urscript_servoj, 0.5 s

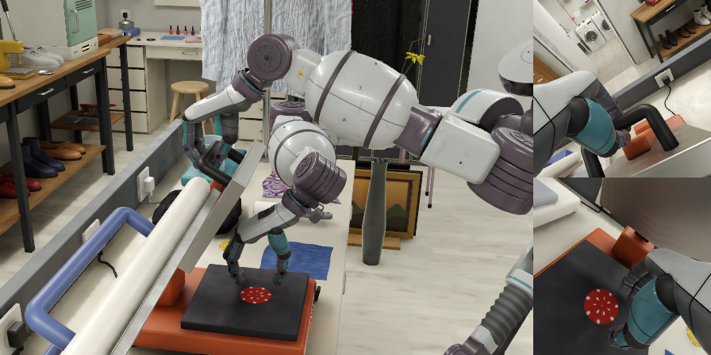R joints 125 44 -87 108 -126 102 -79, 789 -196 101, 1 0 -100, 75 -66 1, 58, tips 21 19 153, 30 97 154, 6 97 155. L joints 139 2 -75 58 85 -72 14, 877 -239 359, 4 -4 -100, -71 70 -5, 0, tips 22 -49 152, 29 -64 154, 7 -57 151. Torso joints 324. Camera 1458 750 794, -54 -75 -38, -81 58 2
servoj([2.1738, 0.7647, -1.5107, 1.8870, -2.1912, 1.7809, -1.3868]) # right
rq_move(130) # right
set_thumb([0.021, 0.019, 0.153]) # right
set_index([0.030, 0.097, 0.154]) # right
set_middle([0.006, 0.097, 0.155]) # right
servoj([2.4187, 0.0405, -1.3119, 1.0110, 1.4882, -1.2503, 0.2374]) # left
rq_move(255) # left
set_thumb([0.022, -0.049, 0.152]) # left
set_index([0.029, -0.064, 0.154]) # left
set_middle([0.007, -0.057, 0.151]) # left
set_torso([0.324])

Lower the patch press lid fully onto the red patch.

servoj([2.1593, 1.0371, -1.4560, 2.1569, -2.1701, 1.7358, -1.3680]) # right
rq_move(129) # right
set_thumb([0.021, 0.018, 0.153]) # right
servoj([2.4250, 0.0348, -1.3037, 0.9955, 1.4945, -1.2517, 0.2258]) # left
set_thumb([0.027, -0.082, 0.137]) # left
set_index([0.029, -0.041, 0.143]) # left
set_middle([0.007, -0.054, 0.149]) # left
